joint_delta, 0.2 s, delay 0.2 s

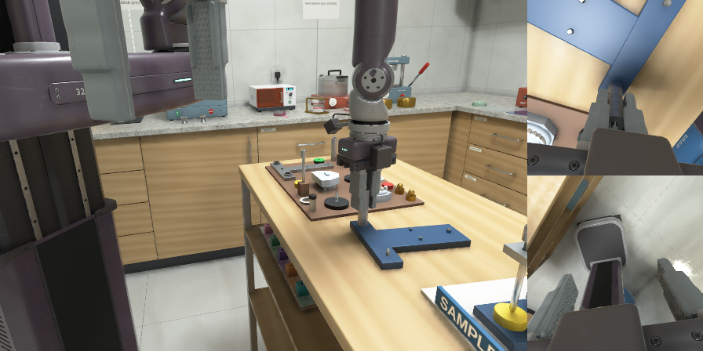R joints -8 14 -6 143 0 29 8, 315 -151 1165, 0 0 -100, 0 -100 0, 94. L joints 13 64 -3 118 0 1 -54, 388 267 922, 0 0 -100, -65 -76 0, 17. Torso joints 879. Base. Camera 489 -351 1187, -42 85 -33, 90 44 -3

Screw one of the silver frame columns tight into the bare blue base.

R501500500500500500499500 L497487528483247496275483
